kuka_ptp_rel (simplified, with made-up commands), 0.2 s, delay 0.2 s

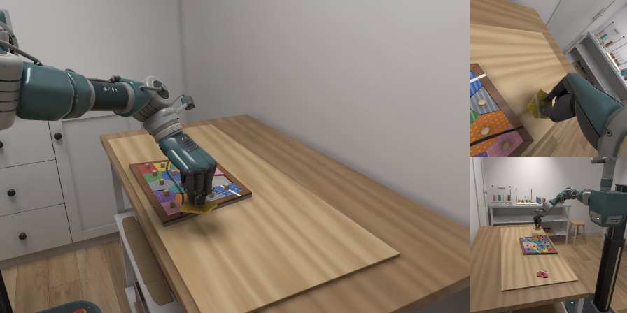R joints 82 89 -101 126 42 -83 105, 406 -408 88, -1 1 -100, 53 -85 -1, 3, tips 15 30 125, 16 53 126, 7 44 69, -10 40 62, -21 40 56. Torso joints 678. Base. Camera 169 -1063 460, 41 83 -38, 90 -44 -1

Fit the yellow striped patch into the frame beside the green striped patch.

PTP_REL {A1 -0.78, A2 -0.58, A3 1.06, A4 -1.33, A5 2.49, A6 9.92, A7 -15.02}
GRIP(0.0)
